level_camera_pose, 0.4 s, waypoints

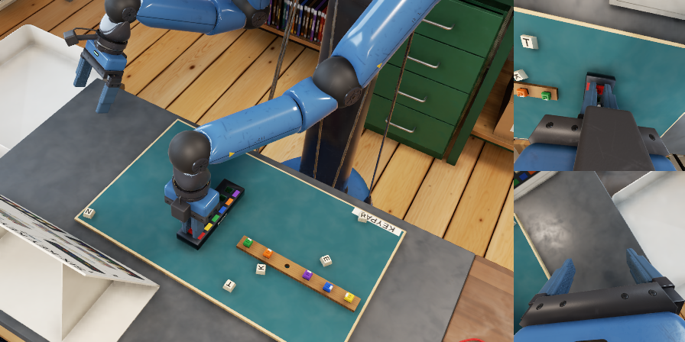R -323 919 997, -38 89 -27, -63 -3 78, 94. L -71 970 675, 0 100 -1, -85 0 52, 14. Base. Camera 1015, 4 76 65, 100 -6 0
R419730499462589473437497578094 L482743419500600499415500552014 B500500500

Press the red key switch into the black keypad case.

L482745419500600499415500552000 B500500499
